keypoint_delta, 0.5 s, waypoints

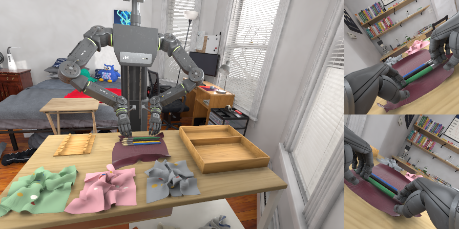R -194 467 839, 31 93 -22, 24 -30 -92, 13, tips 13 27 105, 17 52 105, 3 52 105, -10 53 102, -23 55 91. L -85 466 869, -16 93 -34, -24 30 92, 13, tips 13 -27 105, 17 -52 105, 3 -52 105, -11 -53 102, -24 -54 92. Base. Camera 499, 3 37 93, 100 -8 0

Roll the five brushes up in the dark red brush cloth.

R500511501499501504501499495t500500500i500499500m500500500r500500500l500500500 L500511500499500503501497495t500500500i500500500m500500500r500500500l500500500 B500500500
